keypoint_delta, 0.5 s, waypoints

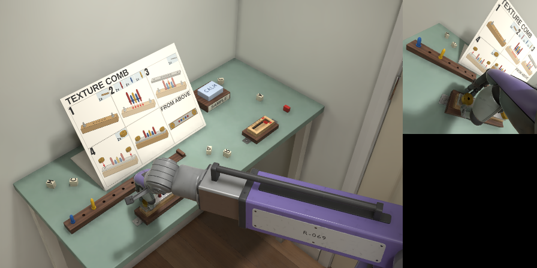R -148 971 781, 2 100 -1, -48 1 88, 26, tips 15 26 122, 25 68 124, 6 68 123, -8 28 66, -17 31 57. Base. Camera 1030, 0 68 74, 100 0 0

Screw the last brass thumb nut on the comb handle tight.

R501498500527501545470501459t500499500i499502499m500502500r499502506l499500509
